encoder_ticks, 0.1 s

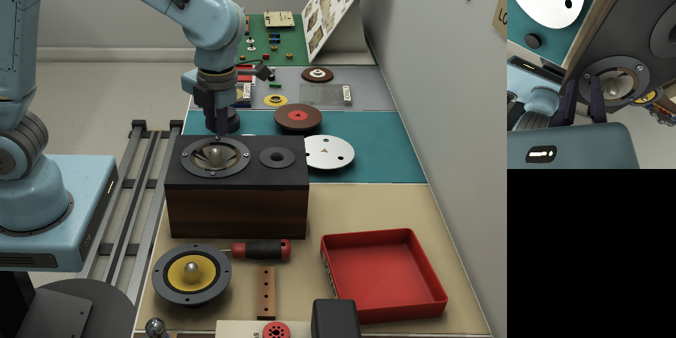R joints 0 12 -5 109 -18 70 107, 478 -33 158, 0 0 -100, 74 -67 0, 20. Torso joints 381. Base. Camera 570 -805 641, -3 80 -60, 100 4 -1
2047,2183,1987,3286,1845,2841,3267,20,381,0,0,2048

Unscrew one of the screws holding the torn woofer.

2046,2182,1986,3291,1847,2837,3268,20,381,0,0,2048
